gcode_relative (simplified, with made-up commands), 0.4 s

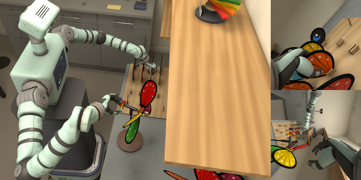R 416 -283 1281, 70 22 -67, -8 97 23, 26, tips 13 20 104, 20 59 106, 5 58 105. L 580 343 868, 2 0 -100, -100 8 -2, 11, tips 13 -25 104, 20 -48 106, 5 -50 105. Base. Camera 480 -810 1994, -1 66 -75, 100 5 3

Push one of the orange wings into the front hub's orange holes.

T1 G91 G1 X0.0 Y0.0 Z0.0 A0.0 B0.0 C0.0 S25.6
T2 G91 G1 X-0.5 Y0.2 Z-0.8 A0.0 B0.0 C0.0 S0.5
T2 M100 (thumb) 0.1 -3.3 0.0
T2 M100 (index) 0.1 4.3 -0.8
T2 M100 (middle) 0.0 6.0 0.1
